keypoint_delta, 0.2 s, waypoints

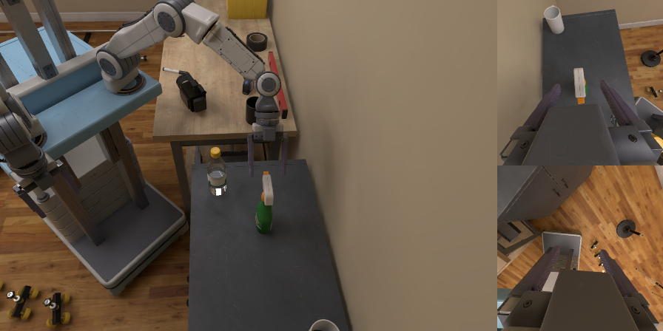R -445 722 446, 0 100 0, -64 0 -77, 80. L 82 755 579, 4 82 -57, -100 0 -8, 80. Camera 1015, 3 78 62, 100 -4 0

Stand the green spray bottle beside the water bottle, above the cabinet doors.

R500500500 L503527482499499499499499499
